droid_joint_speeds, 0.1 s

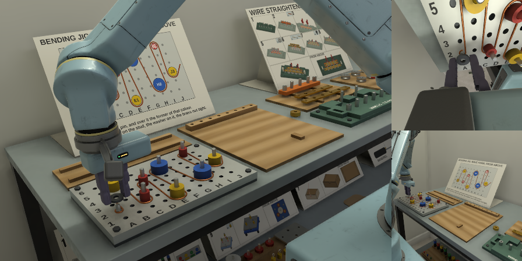R joints -34 39 28 100 -39 55 57, 373 414 55, 0 -1 -100, 3 -100 1, 22. Torso joints 458. Camera -156 589 368, 78 -51 -37, -57 -82 -6

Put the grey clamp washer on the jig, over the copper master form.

[-0.01, 0.02, -0.01, 0.01, 0.00, -0.04, 0.02, 1.00, 0.000]
